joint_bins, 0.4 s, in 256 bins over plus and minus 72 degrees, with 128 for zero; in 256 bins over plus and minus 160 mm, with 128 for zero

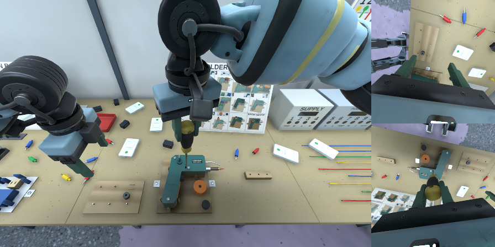R joints 132 14 -80 102 -73 99 -113, 412 -3 257, -1 1 -100, -40 92 1, 31. L joints 127 57 -88 127 -80 95 -19, 398 235 178, 0 0 -100, 100 0 0, 80. Torso joints 392. Base. Head 0 45. Camera 201 0 498, 71 0 -71, 0 -100 0

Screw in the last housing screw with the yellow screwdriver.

123 129 132 126 123 133 65 1 128 128 128 128 128 128 128 185 128 128 128 128 128 128
